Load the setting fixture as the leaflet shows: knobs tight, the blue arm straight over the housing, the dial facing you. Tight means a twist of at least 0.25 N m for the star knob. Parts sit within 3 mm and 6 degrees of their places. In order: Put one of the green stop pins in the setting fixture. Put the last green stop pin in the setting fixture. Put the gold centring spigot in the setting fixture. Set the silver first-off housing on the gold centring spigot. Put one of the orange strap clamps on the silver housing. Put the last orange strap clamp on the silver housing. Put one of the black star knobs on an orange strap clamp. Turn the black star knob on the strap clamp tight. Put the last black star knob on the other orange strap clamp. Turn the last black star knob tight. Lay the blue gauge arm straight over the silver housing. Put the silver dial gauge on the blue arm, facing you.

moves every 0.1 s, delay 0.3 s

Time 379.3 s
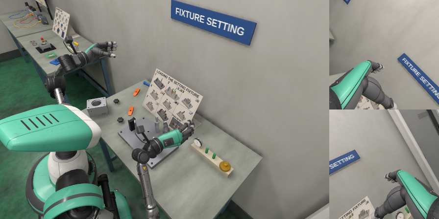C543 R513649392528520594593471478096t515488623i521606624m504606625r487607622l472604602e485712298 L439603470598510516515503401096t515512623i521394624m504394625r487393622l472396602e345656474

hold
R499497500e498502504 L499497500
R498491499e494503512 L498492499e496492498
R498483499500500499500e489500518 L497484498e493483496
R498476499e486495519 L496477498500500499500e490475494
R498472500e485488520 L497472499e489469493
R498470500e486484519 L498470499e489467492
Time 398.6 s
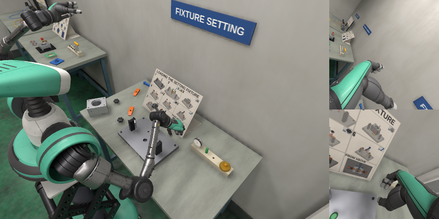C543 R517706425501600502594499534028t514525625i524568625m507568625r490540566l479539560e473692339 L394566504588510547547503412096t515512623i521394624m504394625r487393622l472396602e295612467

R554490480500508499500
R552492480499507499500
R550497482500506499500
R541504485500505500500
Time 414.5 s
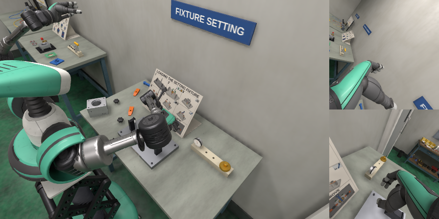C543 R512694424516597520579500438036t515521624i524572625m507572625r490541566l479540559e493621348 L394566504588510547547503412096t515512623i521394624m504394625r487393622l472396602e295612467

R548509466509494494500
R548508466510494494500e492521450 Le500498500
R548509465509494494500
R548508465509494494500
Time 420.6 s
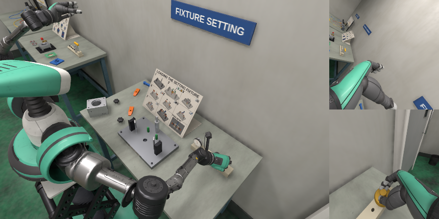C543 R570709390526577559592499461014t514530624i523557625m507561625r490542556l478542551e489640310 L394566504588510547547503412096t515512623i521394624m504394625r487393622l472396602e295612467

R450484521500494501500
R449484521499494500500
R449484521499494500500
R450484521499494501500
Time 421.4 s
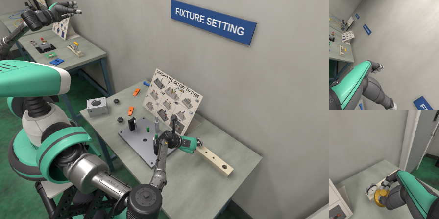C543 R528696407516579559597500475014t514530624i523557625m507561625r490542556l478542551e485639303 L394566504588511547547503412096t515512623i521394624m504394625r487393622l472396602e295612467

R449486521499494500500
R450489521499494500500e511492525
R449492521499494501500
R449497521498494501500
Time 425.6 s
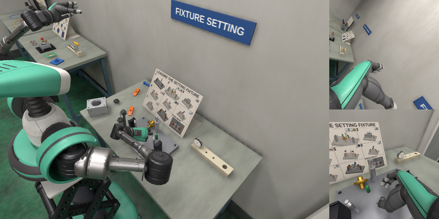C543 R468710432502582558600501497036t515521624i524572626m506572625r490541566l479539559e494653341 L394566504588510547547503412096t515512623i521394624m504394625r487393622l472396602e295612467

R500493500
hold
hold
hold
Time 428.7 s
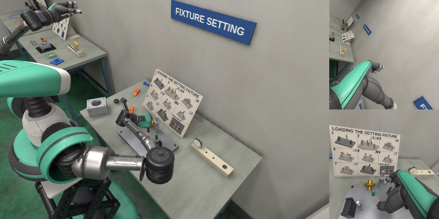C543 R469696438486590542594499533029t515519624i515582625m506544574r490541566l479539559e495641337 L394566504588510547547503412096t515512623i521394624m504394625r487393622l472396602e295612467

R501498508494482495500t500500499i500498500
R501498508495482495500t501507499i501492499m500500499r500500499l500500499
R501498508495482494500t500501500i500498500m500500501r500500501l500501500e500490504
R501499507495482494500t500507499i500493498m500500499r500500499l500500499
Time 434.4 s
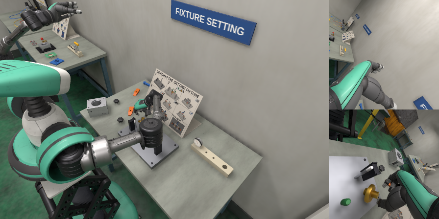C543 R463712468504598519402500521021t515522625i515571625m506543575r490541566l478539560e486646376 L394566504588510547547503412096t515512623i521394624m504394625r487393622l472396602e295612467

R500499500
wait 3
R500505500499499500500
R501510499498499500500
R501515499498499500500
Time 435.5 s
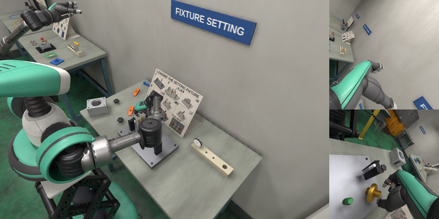C543 R463716468504598517402500520021t515522625i515571625m506543575r490541566l478539560e485648378 L394566504588510547547503412096t515512623i521394624m504394625r487393622l472396602e295612467

R500506501
R500503500
R500502500
hold
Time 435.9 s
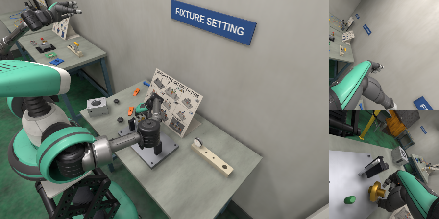C543 R463721469503599516402500520021t515522625i515571625m506543575r490541566l478539560e483651380 L394566504588511547547503412096t515512623i521394624m504394625r487393622l472396602e295612467

Rt500506500i500495500
hold
Rt500506500i500495500
Rt500506500i500495500
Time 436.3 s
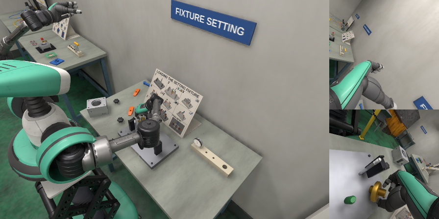C543 R463722469504599516402500520020t515522625i515571625m506543575r490541566l478539560e483652380 L394566504588510547547503412096t515512623i521394624m504394625r487393622l472396602e295612467

Rt500505500i500495500
Rt500505500i500495500
Rt500504499i500496499m500500499
Rt501511496i501490496m500500497r500500498l501500498
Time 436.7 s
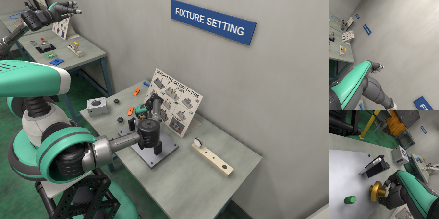C543 R463722469504599517402500520009t515530625i515564626m506543575r490541566l478539560e483652380 L394566504588510547547503412096t515512623i521394624m504394625r487393622l472396602e295612467

Rt502518494i503483494r500500497
Rt502519493i503482494m500500497l501500497
Rm500500497r500500497
Rm500500497r500500497l501500497
Rm500500497r500500497
Rm500500497r500500497l500500498
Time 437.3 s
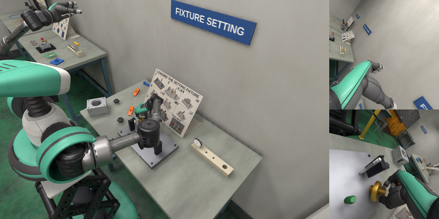C543 R463722469504599516402500520006t515532624i516563625m506544571r490541563l479539557e483652380 L394566504588510547547503412096t515512623i521394624m504394625r487393622l472396602e295612467

Rm500500497r500500497l500500498
hold
Rm500500497r499501498l500501498
hold
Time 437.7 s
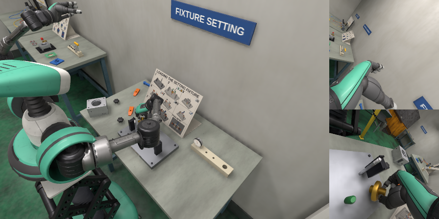C543 R463722469504599516402500520006t515532624i515563625m506544566r491540559l479539553e483652380 L394566504588510547547503412096t515512623i521394624m504394625r487393622l472396602e295612467

R500499499
Ri503481493m500501498r500501499l500501499
hold
hold
R500497500r500501499l500501499e501495500
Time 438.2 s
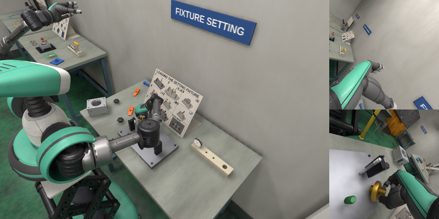C543 R463722469504599517402500520006t515532624i515563625m507544564r490541557l479540552e483652380 L394566504588510547547503412096t515512623i521394624m504394625r487393622l472396602e295612467

R500493499
R500488499
R501483498
R502480496
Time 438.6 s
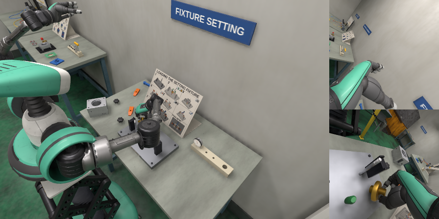C543 R463722469504599516402500520007t515532624i515563625m507545562r490542556l478541551e483651380 L394566504588510547547503412096t515512623i521394624m504394625r487393622l472396602e295612467

R502477493
R504478491
R503482491500500501500
R504488492
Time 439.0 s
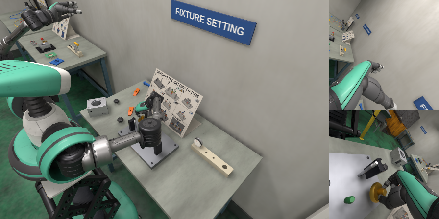C543 R463716468504599516402500520007t516532624i515563625m507545562r490543556l478542550e485648378 L394566505588511547547503412096t515512623i521394624m504394625r487393622l472396602e295612467

R502491494
Rt500518494e502495497
R500497499
hold
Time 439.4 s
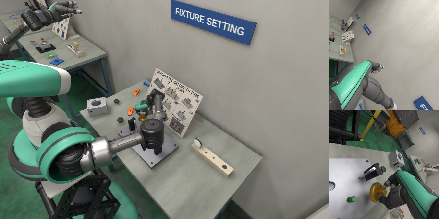C543 R465710465503599517402500520007t516532624i515563625m507545562r490543556l478542550e487645374 L394566504588510547547503412096t515512623i521394624m504394625r487393622l472396602e295612467

hold
hold
R500487499
R500475497
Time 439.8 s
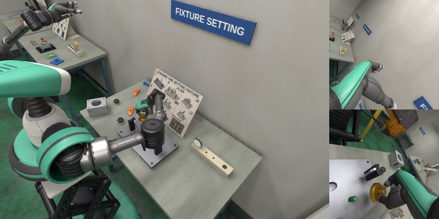C543 R465709464503599517402500520007t515532624i515563625m507545562r490543556l478542550e488644374 L394566504588511547547503412096t515512623i521394624m504394625r487393622l472396602e295612467

R501462492502501500500e507481486
R502459483505502500500e512479473
R503466469509503499500
R505481456511504499500
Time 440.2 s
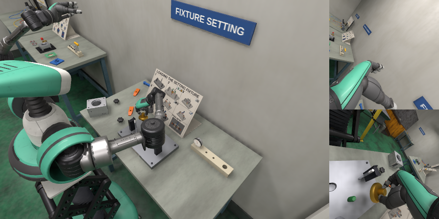C543 R465705464503599517402500520007t515532624i515563625m507545562r490543556l478542550e488642373 L394566505588511547547503412096t515512623i521394624m504394625r487393622l472396602e295612467

R506497449512504499500
R507509449512504499500e506506432
R505519454510503499500
R504521463508503499500
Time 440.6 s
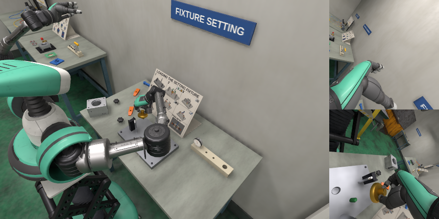C543 R467693453506596527403499523007t514532624i515563625m507545562r490543556l478542550e494637356 L394566505588510547547503412096t515512623i521394624m504394625r487393622l472396602e295612467

R502523475505502499500
R502521486
R501513494
R500504498500500500500
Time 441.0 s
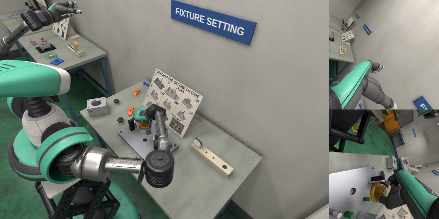C543 R469698435509591541404497528007t514532624i515563625m507545562r490543556l478542550e495640331 L394566504588510547547503412096t515512623i521394624m504394625r487393622l472396602e295612467

hold
hold
hold
R499501500t502518494e500510499 L500502500e501503500
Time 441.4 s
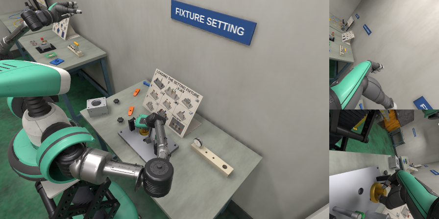C543 R469704432510590543404497529007t514532624i515563625m507545562r490543556l478542550e494643326 L394566504588511547547503412096t515512623i521394624m504394625r487393622l472396602e295612467

R499509500e498533496 L501510501e502510501
R499519500500500501500e496555495 L501519502e503520503
R500524500500500501500e495562496 L501525501e503527505
R500525500e494560498 L501527500e504529506
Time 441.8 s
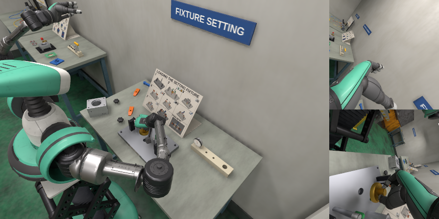C543 R469704432510590543404497529007t515532624i515563625m507545562r490543556l478542550e494644326 L394566504588510547547503412096t515512623i521394624m504394625r487393622l472396602e295612467

R500521500e494555499 L500523499500500500500e504527505
R499514500e495549500 L498516498e503522502
Re494537501 L496506498
L497500498
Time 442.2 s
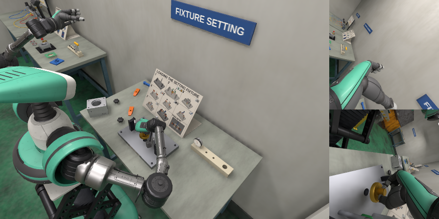C543 R469715432509590542404496529007t515532624i515563625m507545562r490543556l478542550e491672325 L395577505588511547547503412096t515512623i521394624m504394625r487393622l472396602e297624469

hold
hold
hold
hold
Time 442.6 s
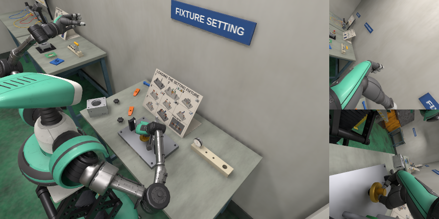C543 R469718432510590543404496529007t515532624i515563625m507545562r490543556l478542550e490681325 L394580505588511547547503412096t515512623i521394624m504394625r487393622l472396602e297628469

R501500499501500499500
R500501499504500497500
R499503498505500496500
R498504499504500497500
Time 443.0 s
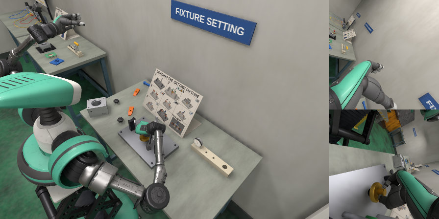C543 R469718432510590543404497529007t515532624i515563625m507545562r490543556l478542550e490681325 L394580504588511547547503412096t515512623i521394624m504394625r487393622l472396602e297627469

R500505499
R500505500
R500505499
R499506499
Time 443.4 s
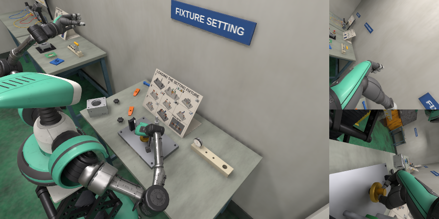C543 R469719432513587547404499529007t515532624i515563625m507545562r490543556l478542550e489681323 L394580504588511547547503412096t515512623i521394624m504394625r487393622l472396602e297628469

R500498499
hold
hold
hold
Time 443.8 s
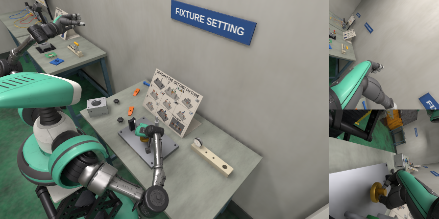C543 R469721432514587548404499529007t513532624i515563625m507545562r490543556l478542550e489682322 L394580504588511547547503412096t515512623i521394624m504394625r487393622l472396602e297628469

hold
hold
hold
R499496499501500501500
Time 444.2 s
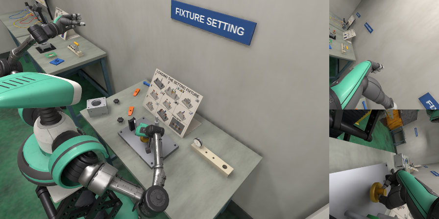C543 R469720432514587547404499529007t515532624i515563625m507545562r490543556l478542550e489681322 L394580504588511547547503412096t515512623i521394624m504394625r487393622l472396602e297628469

R499495499502500501500
R499498499
R500503500
R500505500
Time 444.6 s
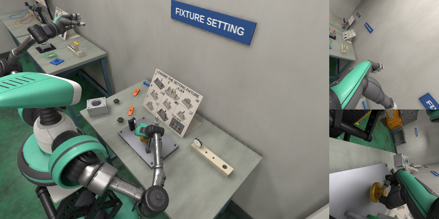C543 R469720432513587548404498529007t515532624i515563625m507545562r490543556l478542550e489681322 L394580504588511547547503412096t515512623i521394624m504394625r487393622l472396602e297628469

R500505500
R500505499
R500505499
R499505499t500517494
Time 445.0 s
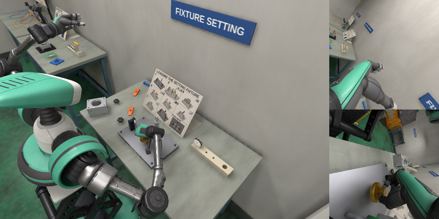C543 R469721432513586549404498529007t515532624i515563625m507545562r490543556l478542550e488682322 L394580504588511547547503412096t515512623i521394624m504394625r487393622l472396602e297628469

R499505499
R500505499
R500505500
R500503499
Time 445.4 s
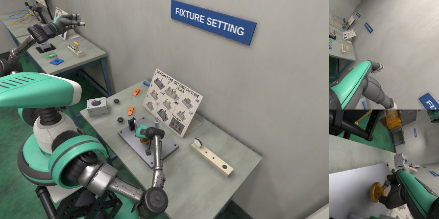C543 R469723432513586549404498529007t515532624i515563625m507545562r490543556l478542550e488683322 L394580504588511547547503412096t515512623i521394624m504394625r487393622l472396602e297628469

R500498499
hold
hold
hold
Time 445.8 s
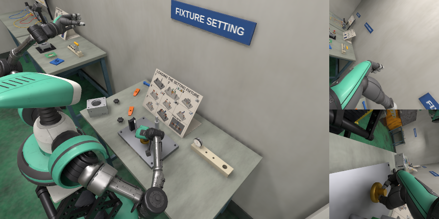C543 R469725432513586549404498529007t514532624i515563625m507545562r490543556l478542550e488683322 L394580504588511547547503412096t515512623i521394624m504394625r487393622l472396602e297628469

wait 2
R500500499t501513496i502486495
Rt501505499i501495499
Rt500499500i500501500
Rt500499500i500501500
Rt500498500i500501500
Rt500498500i500502500
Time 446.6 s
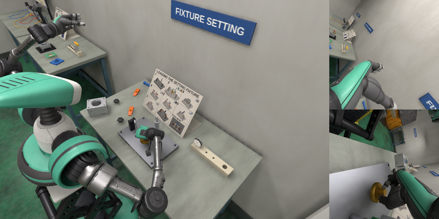C543 R469725432513586549404498529008t514531624i515564625m507545562r490543556l478542550e488683322 L394580504588511547547503412096t515512623i521394624m504394625r487393622l472396602e297628469

Rt500495500i500504500m500500502r500499502l500499501
Rt501495500i500504500m500499506r500497503l501497503
Rm500498507r500498506l500499504
Rm500499507l500499503
Rm500500505r500500503l501500505
Rr500500502
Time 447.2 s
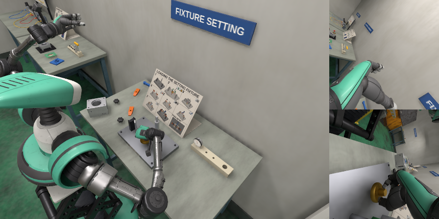C543 R469725432513586549404498529016t514526624i515569625m507544565r490541558l478540552e488683322 L394580504588511547547503412096t515512623i521394624m504394625r487393622l472396602e297628469

Rm500500502r500500502l501500504
Rm500500502r500500502l500500502
Rr500500502
Rr500500502
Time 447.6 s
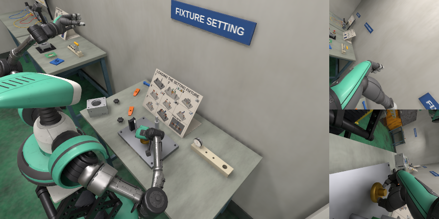C543 R469725432513586549404498529017t515524624i515570625m507543572r490540563l479539557e488683322 L394580504588511547547503412096t515512623i521394624m504394625r487393622l472396602e297628469

R499495497 L499504500499503501500t500495501i500505501m500506500r500506500l500504502
R498488493 L497512499498507503500t500489501i500511501m500511500r500511500l500508504
R497477488 L495522499497512505500t500489501i500512501m500512500r500512500l500507504
R495468483 L495530500497517506500t500488500i500512500m500512500r500512500l500505502
R499459483 L496533501496521507500t500488500i500511500m500512500r500512500l501506503
